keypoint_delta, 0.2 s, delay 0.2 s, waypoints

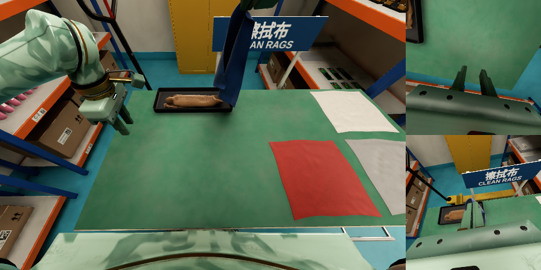R 89 75 371, -1 58 81, 100 -6 6, 2. L -221 311 240, 1 100 -1, 2 -1 -100, 30. Base. Head 0 56. Camera 1262, 0 83 56, 100 0 0

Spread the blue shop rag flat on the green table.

R502498506500509493489503498 L500500501 B500500500
